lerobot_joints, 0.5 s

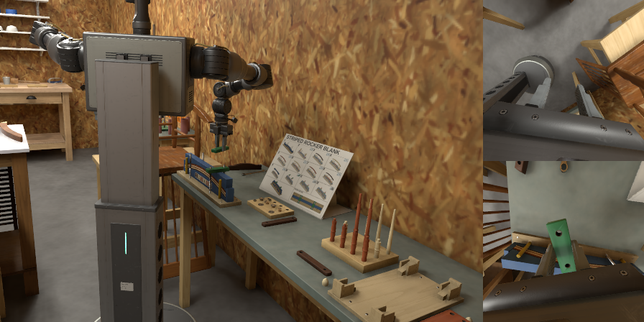R joints 81 31 -104 89 -71 -8 0, 531 -249 172, 1 0 -100, -54 -84 0, 31. L joints 106 46 -117 121 -71 2 53, 447 315 308, 0 0 -100, 95 -32 0, 48. Torso joints 895. Base. Camera -1454 -441 667, 96 4 -27, 6 -100 5
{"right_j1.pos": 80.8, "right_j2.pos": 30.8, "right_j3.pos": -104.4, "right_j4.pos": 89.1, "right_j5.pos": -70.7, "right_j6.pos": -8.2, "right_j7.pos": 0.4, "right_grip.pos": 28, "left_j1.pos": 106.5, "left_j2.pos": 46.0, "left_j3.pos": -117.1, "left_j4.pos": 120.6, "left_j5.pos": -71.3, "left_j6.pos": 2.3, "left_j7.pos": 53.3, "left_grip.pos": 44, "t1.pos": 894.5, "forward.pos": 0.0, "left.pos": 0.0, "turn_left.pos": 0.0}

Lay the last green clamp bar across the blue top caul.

{"right_j1.pos": 82.8, "right_j2.pos": 18.1, "right_j3.pos": -107.0, "right_j4.pos": 92.5, "right_j5.pos": -70.9, "right_j6.pos": -7.9, "right_j7.pos": 40.3, "right_grip.pos": 0, "left_j1.pos": 106.4, "left_j2.pos": 45.8, "left_j3.pos": -117.1, "left_j4.pos": 120.7, "left_j5.pos": -71.3, "left_j6.pos": 2.2, "left_j7.pos": 53.6, "left_grip.pos": 44, "t1.pos": 895.0, "forward.pos": 0.1, "left.pos": 0.0, "turn_left.pos": 0.0}
